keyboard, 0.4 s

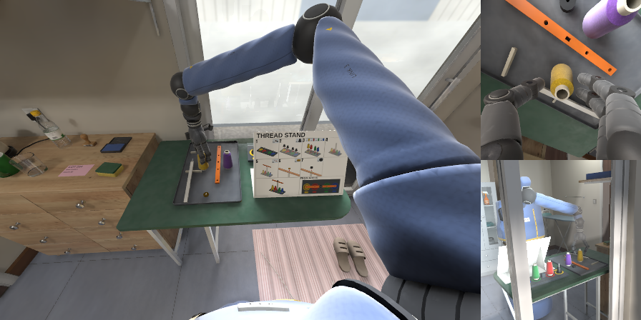R -202 544 623, 0 100 0, 54 0 -84, 59, tips 0 -42 177, 15 40 179, -15 40 178. Base. Camera 637, 0 68 73, 100 0 0

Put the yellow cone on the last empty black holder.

> x17 thumb 0 5 0 index 0 -6 0 middle 0 -5 0
